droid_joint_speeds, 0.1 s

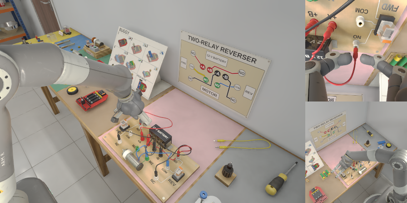R joints 12 15 26 116 -27 40 -78, 589 92 916, 29 1 -96, -4 100 0, 15, tips 0 -20 158, 30 125 157, 0 18 160, -30 124 157. Torso joints 649. Base. Camera 212 -388 1553, 52 54 -66, 70 -72 -3

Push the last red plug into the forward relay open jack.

[-0.07, 0.46, -0.02, -0.80, -0.24, 1.36, -0.64, 0.90, 0.000, 0.000, 0.000, 0.000, 0.000, 0.000, 0.000, 0.000, 0.000, 0.000, 0.000, 0.000, 0.000, 0.000, 0.000, 0.00]
